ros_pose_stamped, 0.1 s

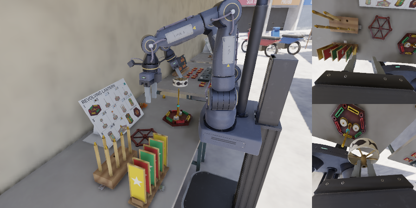R 367 -127 1115, -41 -23 -88, 49 -87 0, 16. L 342 348 1148, 0 0 -100, -1 -100 0, 46. Base. Camera 8 988 1460, 40 -81 -43, -90 -43 -2
right_pose: {position: {x: 0.3668, y: -0.1270, z: 1.1152}, orientation: {x: 0.938, y: 0.246, z: -0.238, w: 0.063}}
right_gripper: {position: 0.0160}
left_pose: {position: {x: 0.3417, y: 0.3483, z: 1.1480}, orientation: {x: -1.000, y: 0.003, z: -0.001, w: 0.001}}
left_gripper: {position: 0.0464}
base: {forward: 0.0000, left: 0.0000, turn_left: 0.000}

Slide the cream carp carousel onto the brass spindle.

right_pose: {position: {x: 0.3689, y: -0.0826, z: 1.1265}, orientation: {x: 0.937, y: 0.246, z: -0.239, w: 0.062}}
right_gripper: {position: 0.0000}
left_pose: {position: {x: 0.3417, y: 0.3484, z: 1.1479}, orientation: {x: -1.000, y: 0.003, z: -0.001, w: 0.000}}
base: {forward: 0.0001, left: -0.0001, turn_left: 0.000}
